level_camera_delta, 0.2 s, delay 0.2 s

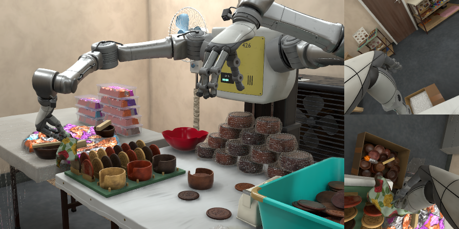R -408 398 1477, 51 73 45, -83 56 4, 0, tips 17 43 135, 26 55 136, 7 53 136, -11 50 131. L 109 135 908, 0 100 0, 70 0 71, 104, tips 9 10 133, 25 -112 135, 6 -113 135, -11 -113 131. Base. Camera 560, 0 21 98, 100 0 0

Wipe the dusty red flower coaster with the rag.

R500500500500500500500t503519494i496488496m499493496r500500500 L500500500 B500500500
